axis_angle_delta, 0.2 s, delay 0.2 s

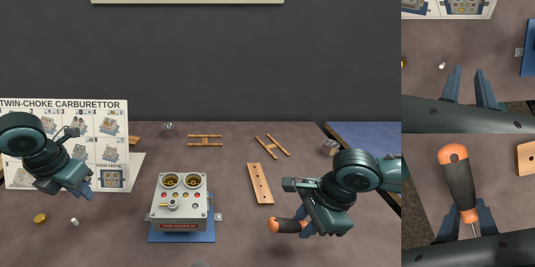R 335 -249 66, 0 12 -99, 100 1 0, 26. L 389 293 126, 12 -6 -99, -26 -96 3, 22. Base. Head 0 37. Camera 116 0 519, 80 0 -60, 0 -100 0

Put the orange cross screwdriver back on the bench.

right position: -0.8 -2.4 -5.3; rotation: -1.00 0.00 0.05 5.9; gripper: 0.0
left position: -1.0 5.6 -6.2; rotation: 0.14 0.43 0.89 15.4
base: 0.0 0.0 0.0
